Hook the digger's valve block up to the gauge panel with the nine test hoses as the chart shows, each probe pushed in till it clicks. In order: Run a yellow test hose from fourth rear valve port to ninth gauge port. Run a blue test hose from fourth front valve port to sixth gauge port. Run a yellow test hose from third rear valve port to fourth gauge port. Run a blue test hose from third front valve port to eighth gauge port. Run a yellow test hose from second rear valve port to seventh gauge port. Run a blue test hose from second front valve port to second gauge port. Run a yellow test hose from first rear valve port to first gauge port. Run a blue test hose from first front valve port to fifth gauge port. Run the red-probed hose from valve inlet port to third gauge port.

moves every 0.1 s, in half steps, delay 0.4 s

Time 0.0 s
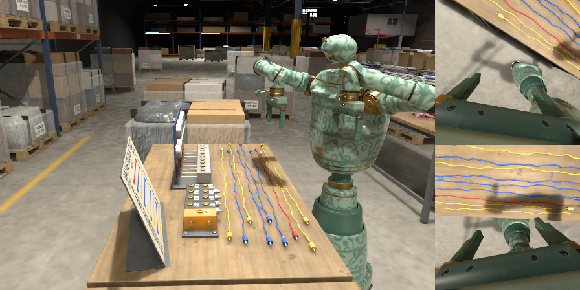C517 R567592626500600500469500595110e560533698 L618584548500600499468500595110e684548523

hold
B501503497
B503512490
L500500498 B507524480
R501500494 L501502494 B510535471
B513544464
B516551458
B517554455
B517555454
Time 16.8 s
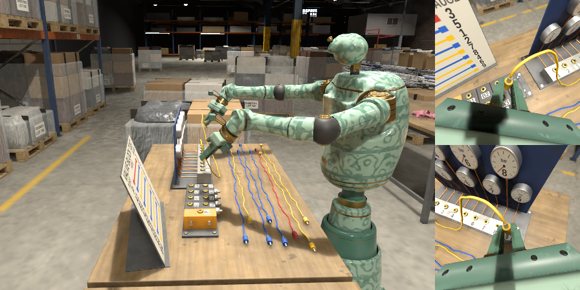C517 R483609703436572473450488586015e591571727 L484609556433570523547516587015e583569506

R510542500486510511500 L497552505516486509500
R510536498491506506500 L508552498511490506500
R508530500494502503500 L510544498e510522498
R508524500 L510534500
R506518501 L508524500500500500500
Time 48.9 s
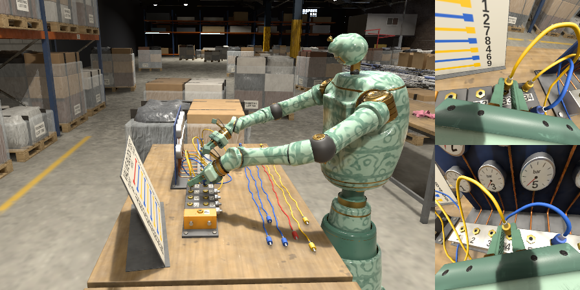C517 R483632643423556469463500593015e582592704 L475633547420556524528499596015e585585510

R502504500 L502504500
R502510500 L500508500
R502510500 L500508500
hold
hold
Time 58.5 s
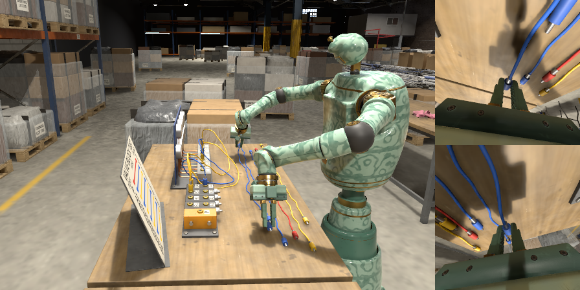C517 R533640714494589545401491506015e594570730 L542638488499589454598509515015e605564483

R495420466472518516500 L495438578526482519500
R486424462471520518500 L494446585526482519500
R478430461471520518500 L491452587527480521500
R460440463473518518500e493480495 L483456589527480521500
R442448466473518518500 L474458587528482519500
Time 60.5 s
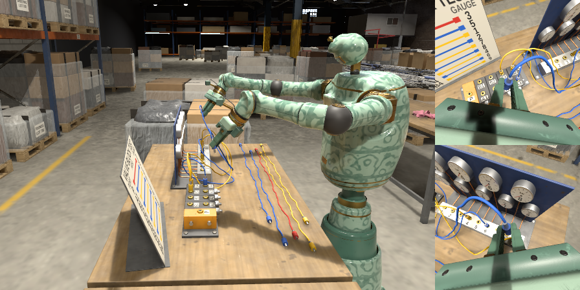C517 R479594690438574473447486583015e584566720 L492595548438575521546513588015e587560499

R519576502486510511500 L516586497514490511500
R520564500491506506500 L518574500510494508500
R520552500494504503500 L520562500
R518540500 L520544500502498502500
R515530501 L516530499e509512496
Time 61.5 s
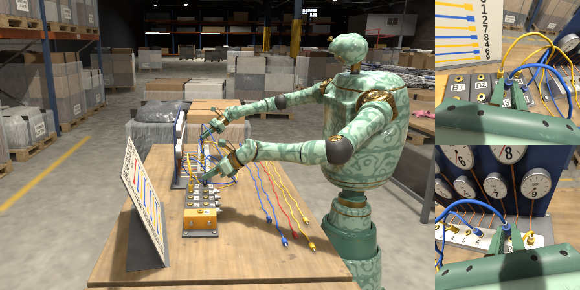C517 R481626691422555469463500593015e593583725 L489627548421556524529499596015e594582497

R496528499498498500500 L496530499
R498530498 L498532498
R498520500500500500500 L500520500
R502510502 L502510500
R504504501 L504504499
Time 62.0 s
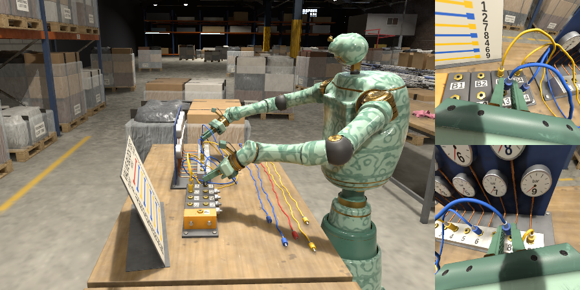C517 R481628691423555469463500593015e593584724 L489629548421556523528500596015e593584499

R504502501 L504502499
R502502502 L504502499
R502506500 L502504500
R500508500 L500510500
R500508500
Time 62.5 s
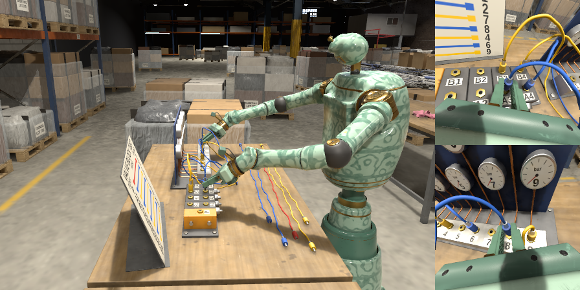C517 R481632691423555469462500593015e593586723 L489633548421556523528500596015e594586499

hold
hold
hold
R498512500 L500512500
R498520500 L500518500
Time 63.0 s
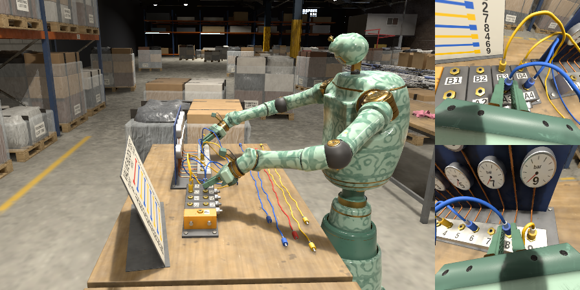C517 R481633691422555469462500593015e593586723 L489634548420556523528500596015e594586499

R498524500 L500524500
R500526500 L500526500
R500532500 L498530498
R498536500 L498534498
R498536500 L498532498
L500528498
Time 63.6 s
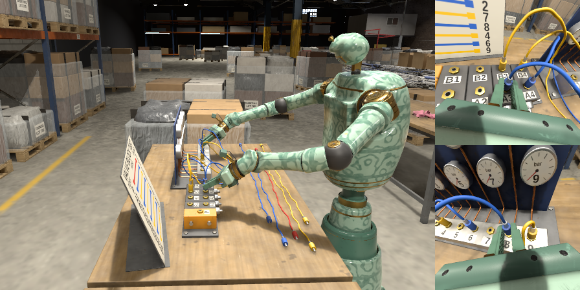C517 R481634691422553468463500593015e593588722 L489635548420554524528500596015e594588500

hold
hold
R500514500 L500514498
R500504500 L500504498
R500500500 L500500498
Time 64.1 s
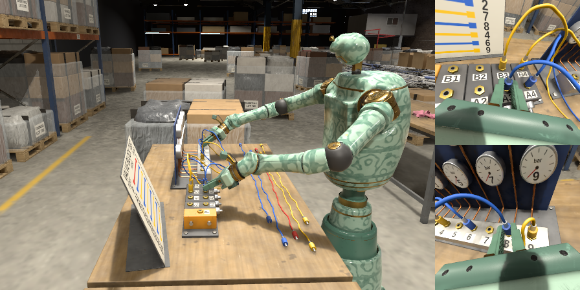C517 R481635691421552468463500593015e593589721 L489636548419554524529500596015e594589501

R500498500502500498510 L500498498500500498510
R498498500500500498509 L500498498500500500509
hold
R500500500500500500500
R504498501 L502496502
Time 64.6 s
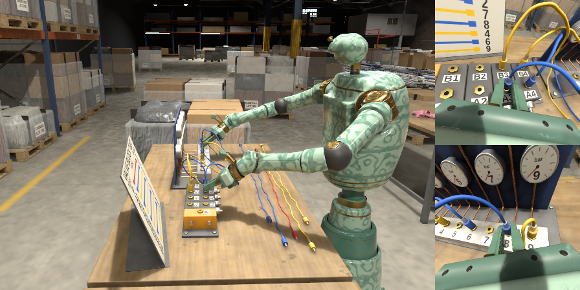C517 R481635691423555469462500593025e593588722 L489636548421556524529500596017e594588500

R515486505 L516484497
R527472511502498500500 L533468490498500498500
R542456514509494494500 L548450484493506493500
R548448517517490491500 L555438481486512489500
R550442517522484486500 L557434477478516484500
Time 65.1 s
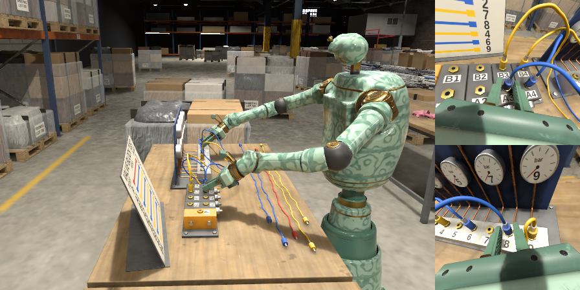C517 R482635691423555469462500593024e594587723 L490635547421556523528500596024e595587499

R549440513527482482500 L554434473476518480500
R547436509529480480500e508446521 L551434468473520479500
R546438507529480480500 L553438461473520477500
R554446506529480480500 L558452454473520477500
R564458504529480480500 L565468448473520479500
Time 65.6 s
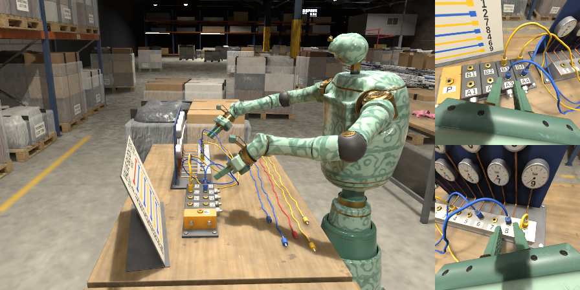C517 R494621695432567471453490588024e600576733 L503620542429567522538510592024e601573488

R573472506529480480500 L568480444473522479500
R576484505529480480500 L570488441473520477500
R578494505529480480500 L570496441473520477500
R579498507529480480500 L570502441471520477500
R579502507529480480500 L570504441471520479500
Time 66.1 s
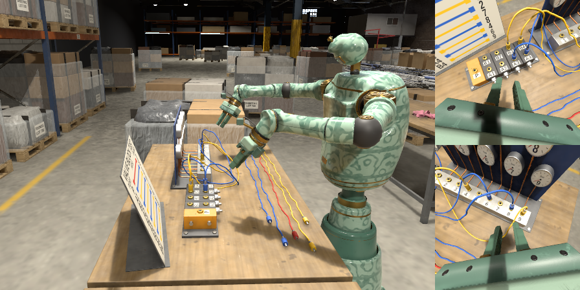C517 R509609697449583480436479574024e603566737 L519609529447583515556522580024e609562481

R580506505529480480500 L572506441473520479500
R578508505529478480500 L572508439473520477500
R578514505529480480500 L570512441473518477500
R577520507529480480500 L570516441473518477500
R575526508529480480500 L570520441471520479500
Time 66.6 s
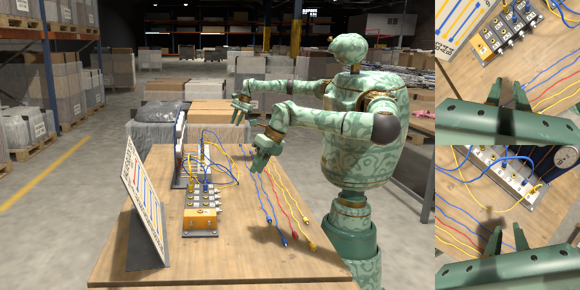C517 R529609698466594496421474556024e609562740 L537609514465594501573527562024e618559476

R570534505529480480500 L566528444473520479500
R566542503531480480500 L565536445473518477500
R558550505531480480500 L561546449473518477500
R552556504529480480500 L556554452473518479500
R545564503529480480500e473516485 L551562459473520479500
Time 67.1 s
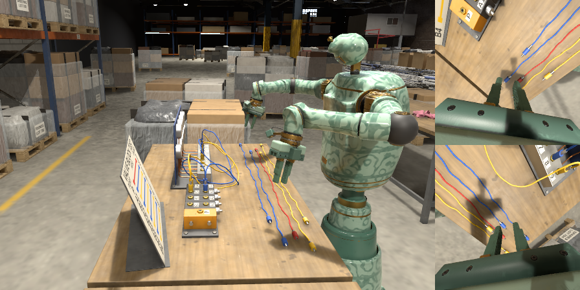C517 R548615700481597516409476534024e611562741 L555613499482597482587524542024e628559473

R537566503529482482500 L544568465473520479500
R527564503529482482500 L535570473473518479500e482512503
R521560502527482482500 L526566479474518481500
R515552501523484483500 L518558486476516482500
R510544500520486486500 L513550491480514483500
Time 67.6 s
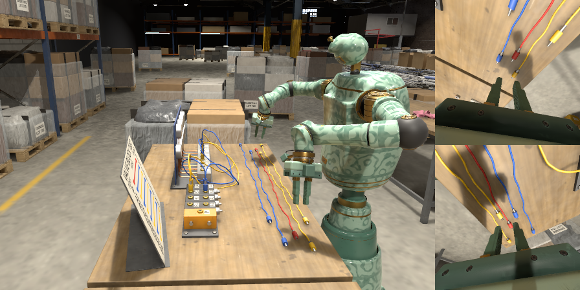C517 R561630701492592539402487512024e606566738 L569628487496592461597513521024e632562473

R506532499515490491500 L507536495488510490500
R504522499509494494500 L504526497493506495500
L504514499
hold
L500498500500500500500
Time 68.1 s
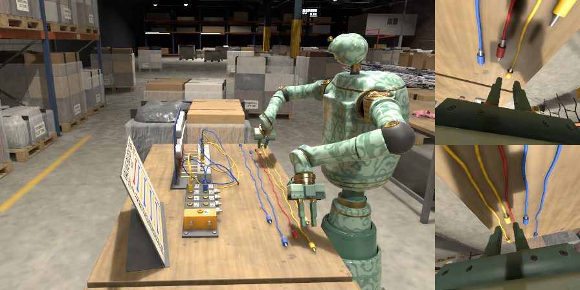C517 R564643701498583556400499497024e597573731 L573643483503583444600501506024e625566475

L500498500
R501504504500500502496
R499518525
R499532545 L502502498
R500532543 L504516479
R503526526 L506530460500500498500
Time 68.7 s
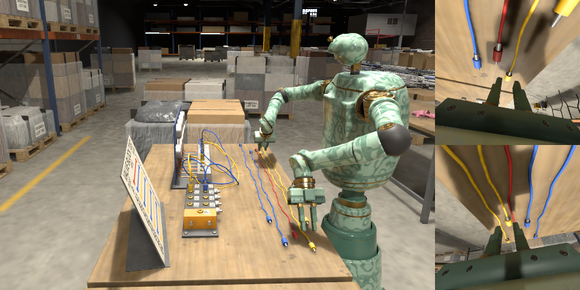C517 R565645701498582557400501496024e596574730 L573644483503582443600500505024e624567475

R504514509 L506536460
R505508505 L503532473
R505510505 L502524487
R503514504 L501516496
R500510500 L502510500
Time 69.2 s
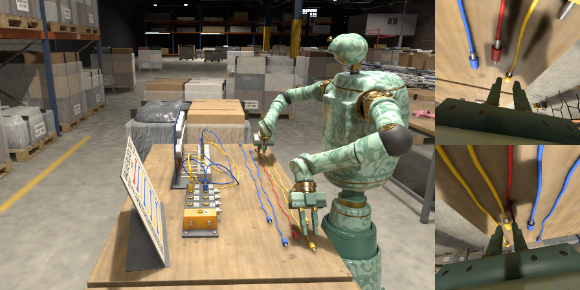C517 R565652709498582557400500496020e601577733 L574649477504582443600499505024e625568475

R500510500 L500506500
hold
R502508500498500500500
R502510500498500500480 L498498500500500500476
hold
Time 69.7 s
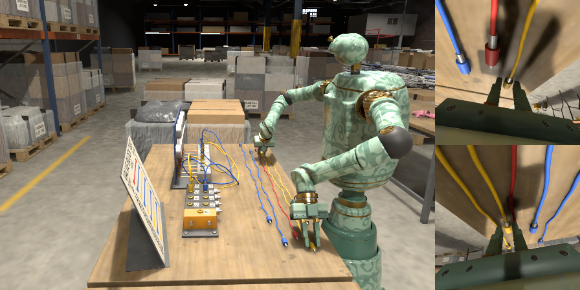C517 R565653710497582558400500496020e602577733 L575654475503582443600499505024e624569475

hold
hold
L500500502
hold
hold
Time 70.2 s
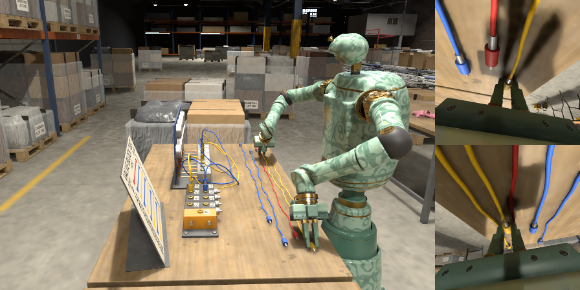C517 R565653710497581558400500496015e602578733 L574654475503582443600500505015e624569475

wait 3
L498500502
hold
hold
R501488496493502504500 L497476507505498503500
R500464490487506507500 L495448515510494508500
R495432483482512512500 L489420525517488513500
R493412477476518515500 L484406534522484518500
R487404474472520516500 L472402542524482520500
R480408473472520516500 L463408548526480519500
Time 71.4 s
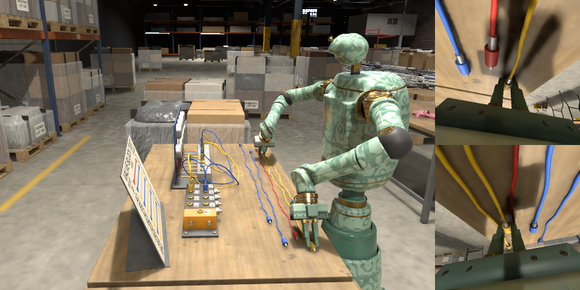C517 R565651709496583556400498496015e603576735 L574651476502583444600501506015e627568474

R470414471473518518500 L452418554526480519500
R461418469473518518500 L444426558526482519500
R449426467473520518500 L435436562526482519500e463482507
R440434467473520518500 L429446563526482519500
R430442465471518518500 L423454566527480521500
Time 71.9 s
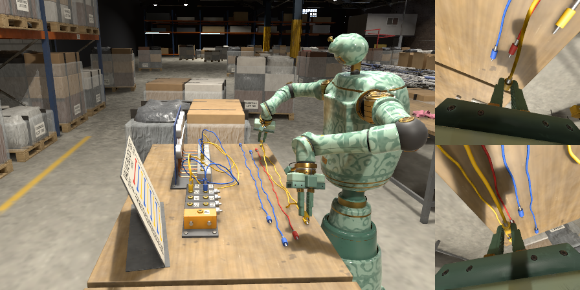C517 R562629703491593537402485514015e609565740 L567627486495593463596515523015e632561473

R424450464471518518500 L419462567527480521500
R420456467471518518500 L417466565527482521500
R417460469473518520500 L414466562527482521500
R413462472473518520500 L412466560527482521500
R411466475473520520500 L411468554527482521500
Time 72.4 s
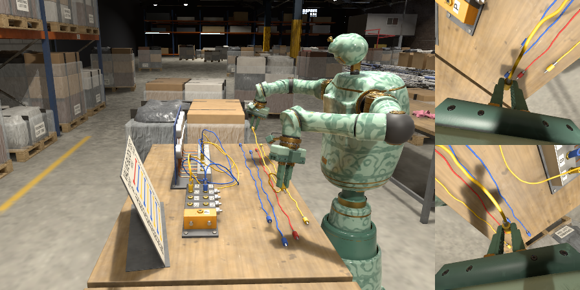C517 R546611694481597515410476536015e606561739 L549613503482597484587523544015e620558476

R410470477471520520500e471500479 L406470551527480521500
R408474479471518520500 L403472546527480523500
R407476482471518520500 L400474540525480524500
R407480482473520520500 L399476534525480524500
R405482484473520520500 L396478529527482521500
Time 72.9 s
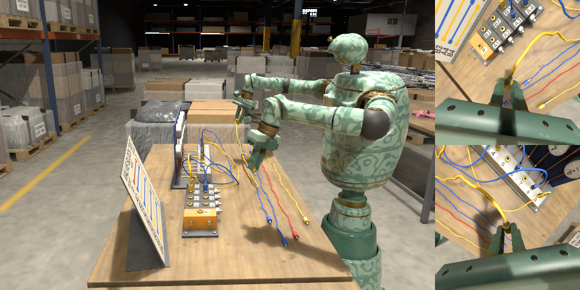C517 R524601686466594496422474557015e598561733 L526604519466594502573525563015e606557483

R403484484473520520500 L393478525527482521500e451508542
R404488486473520520500 L392480521525480524500e452508546
R406494486473520520500 L392484519525480524500
R416516490473518520500 L394496513525480524500
R431544493473518520500 L402516507525480522500
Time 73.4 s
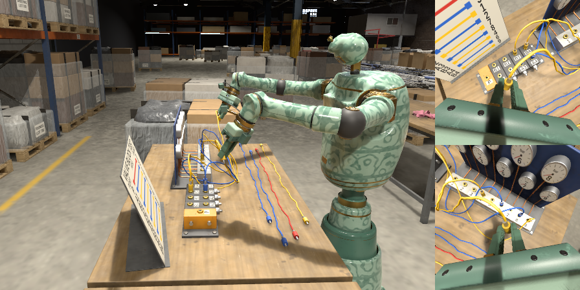C517 R499595682449584480437480575015e589564726 L499597529448584516557519580015e593559493

R459572498475518519500 L433556501524480520500
R488592500477516517500 L469590498520482519500
R510594500480514514500e530554519 L499602494518486517500
R518586500486510511500 L513598495513490514500
R520574500491506506500 L522584498508494509500e521542484
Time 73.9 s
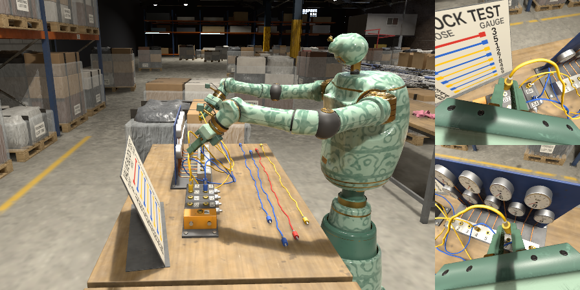C517 R478599679433568471453491588015e583572718 L472597534431568524539508592015e582566507

R521562502494504503500 L522570500505496503500e518528488
R521546502 L521552502
R517532503 L519534502
R511518502 L512518500
hold
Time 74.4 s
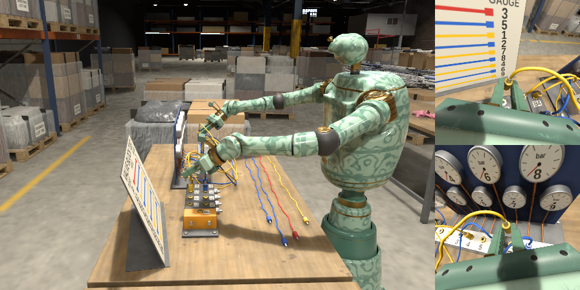C517 R480620679424557470463499593015e590584721 L473621533421556524530500596015e587579504

hold
hold
hold
R500512498 L501512504500500502500
R498526498498498500500 L501526504500498502500
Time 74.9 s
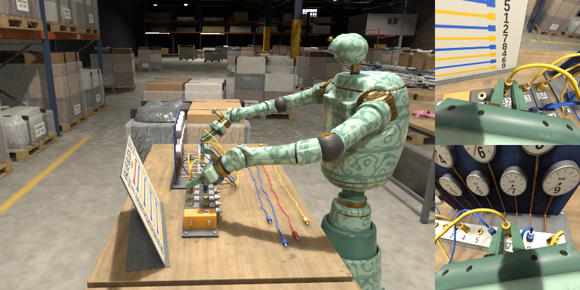C517 R482626679423557470463500593015e592586722 L476627533421556524529500596015e588581503

R498530498 L500528502
R500520500 L500518500
R502510502 L504510499
R505506503
L504500499
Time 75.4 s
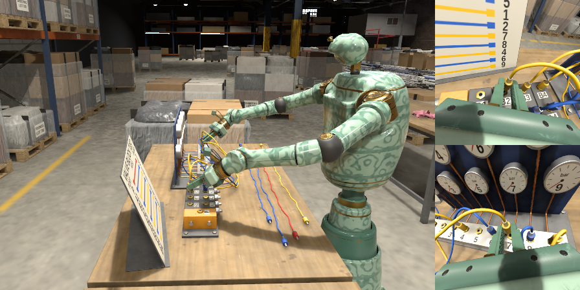C517 R482630679424556469462500593015e591587721 L476631534420556524528500596015e588584504

R504502501 L504500499
R502506500 L502506500
R500510500 L500510500
hold
hold
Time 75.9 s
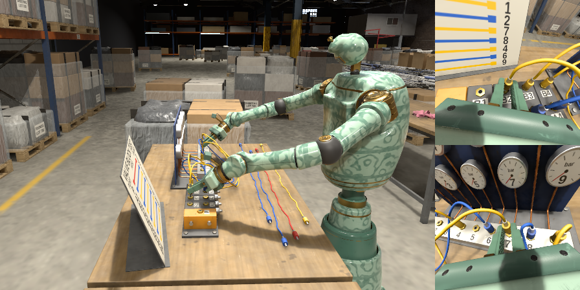C517 R482632679424556469462500593015e592588721 L476633534420556524528500596015e588584504

hold
hold
R498510498 L500512500
R498516498 L500518500
R498520498 L500522500
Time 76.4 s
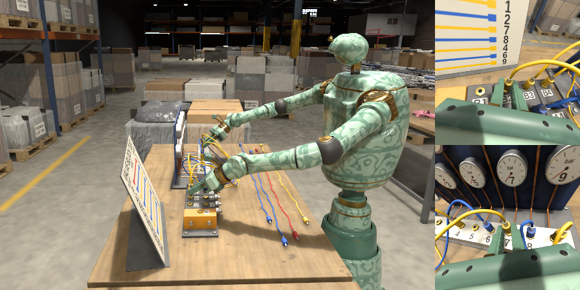C517 R483633679423556469462500593015e592589721 L476634534420555524528500596015e588585505

R498524498 L500524500
R498528498 L500530500
R498530500 L500534500
R500526500
hold
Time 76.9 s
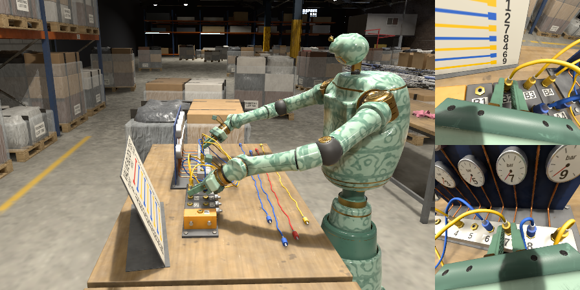C517 R483635679423555469462500593015e592590720 L476635534419554524528500596015e588586506

hold
R500512500 L502512500
R500502500 L502502500
R500498500 L500498500
R500498500502500498510 L500496500500500498510
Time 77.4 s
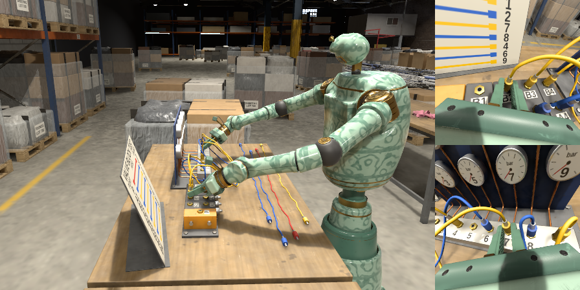C517 R482635679422554468462500593015e592590719 L476636534419553524528500596015e588587507

R500498500500500500509 L502496500500500500509
R500496500500500500500
hold
hold
hold
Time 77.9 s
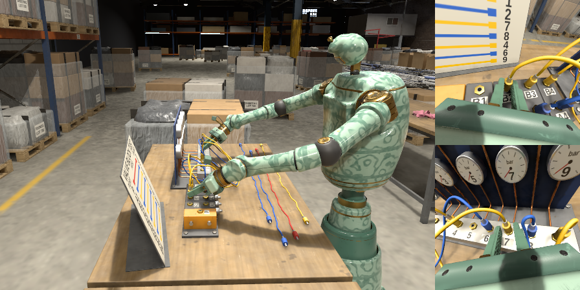C517 R482635679424556469462500593024e592590720 L476636534420556524528500596015e588586506

R502498502 L502498500
R513488506 L512488498
R527472511502500500500 L526474495498502500500
R540456519507494495500 L539460490491506496500
R545446524516488489500 L547452489486510489500
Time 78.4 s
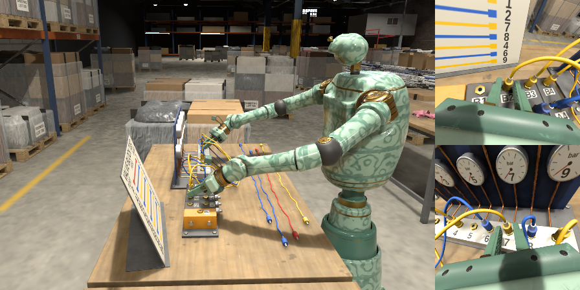C517 R482635679424556469462500593024e592589720 L476636533420556524528500596024e588586505

R544440526522484486500 L547448491478516482500
R542438526527482482500 L543446492476520480500e507444472
R539436531529480482500 L540442494473522479500e502442481
R536436536529480480500 L540440494473520479500
R537448544529480480500 L542444496471520477500
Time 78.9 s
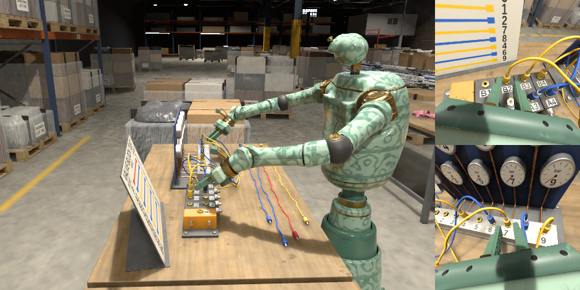C517 R492624684429564470456494590024e597581729 L485626531426563523535507594024e594579496

R539460552529480480500 L548450497471520477500
R544476559529480480500 L557462499473522479500
R547486562529480480500 L565476497473520479500
R549492564529480480500 L571488496473520477500
R547498564529480482500 L573496496473520477500
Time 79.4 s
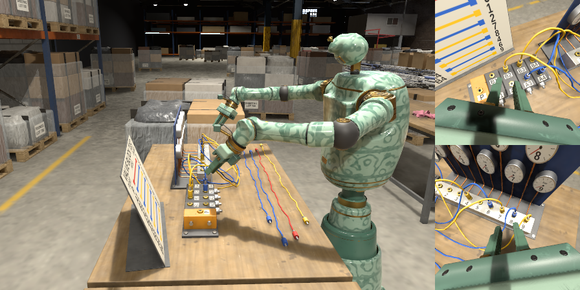C517 R502610694446581478440481577024e599570733 L496611529443580517553520582024e594566492

R547504564529480482500 L573502496473520477500
R547506564529480480500 L573506496473520477500
R547508564529482480500 L571512496473522477500
R547512564529482480500 L570516494473520477500
R547518562529480482500 L568524495473520477500
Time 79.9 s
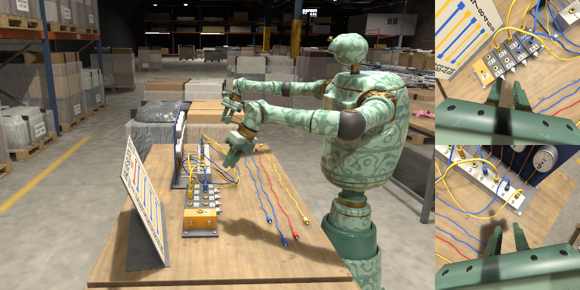C517 R514608711463593493424474559024e603565737 L514608528461592504570527566024e598560489

R544524559527480482500 L567532497473520479500e496490503
R542534557527482480500e514498508 L561540498471520477500
R539542553529482480500 L555546497473520477500
R536548548529482482500 L546554497473520479500
R533556542529482482500 L542560496473520479500
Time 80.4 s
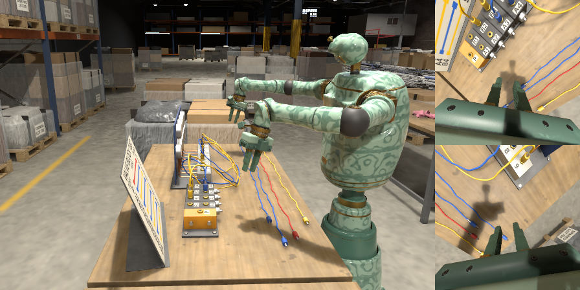C517 R526612727479597512411476538024e608564739 L531613527478597487585526546024e599557488

R527562535529482482500 L535562499473520479500
R522566530527480482500 L527564501473520479500
R519566523527480482500 L520562498473518479500
R514560518527482482500 L516556499473518479500
R510552510526484485500 L512548500478518482500
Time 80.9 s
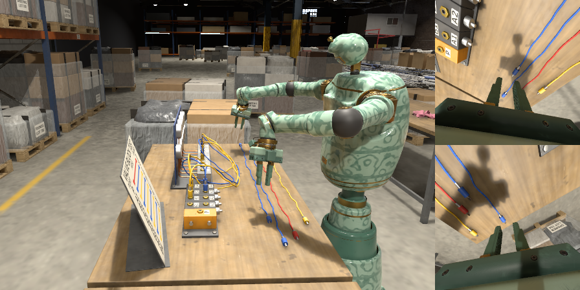C517 R535626739491594534403485517024e609567740 L543627526492594465596517524024e594560492

R507544507522486488500 L508540500481514485500
R505532503515490491500 L506530499486510491500
R503522504509494494500 L504520501493506493500
R502510502
L502502500
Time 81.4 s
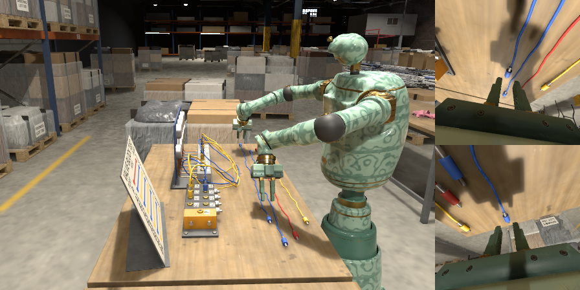C517 R538641743498584554400498500024e605573737 L547641526501584446600503506024e585566502

hold
hold
R498516523 L499518476498498500500
R499534545 L497534454
R500536543500500502500 L497538456
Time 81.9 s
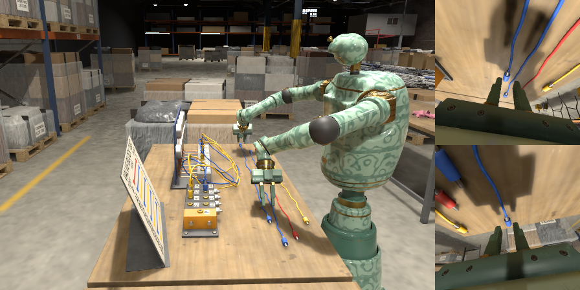C517 R539645744499582557400501497024e604575736 L547644526502582443600500503024e584568504

R499528527 L500530471500498502500
R500522512 L502522487
R501518506 L501518494
R500512502 L500512500
R500506500
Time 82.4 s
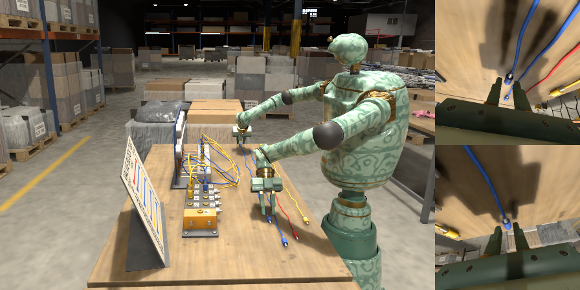C517 R538651752498582557400500497024e604577735 L547651518503582443600500505024e587572501

L500502500
hold
R500502500498500500476 L500502500500500500476
hold
hold
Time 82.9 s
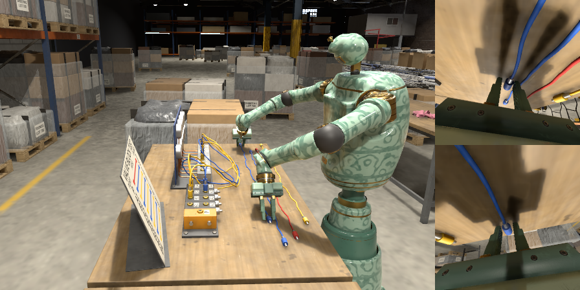C517 R538654752498582558400500497024e604578735 L547654517502582442600501505024e587574501

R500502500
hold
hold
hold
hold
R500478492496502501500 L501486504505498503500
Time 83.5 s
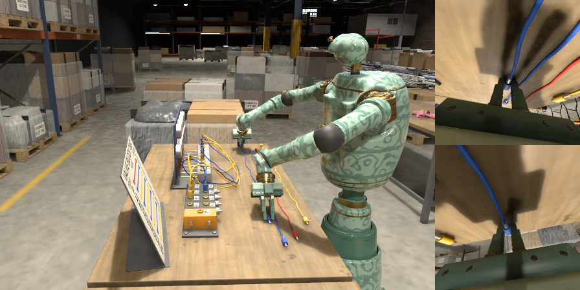C517 R538654752498582557400499497015e604578735 L547654517503582442600501505015e587574502

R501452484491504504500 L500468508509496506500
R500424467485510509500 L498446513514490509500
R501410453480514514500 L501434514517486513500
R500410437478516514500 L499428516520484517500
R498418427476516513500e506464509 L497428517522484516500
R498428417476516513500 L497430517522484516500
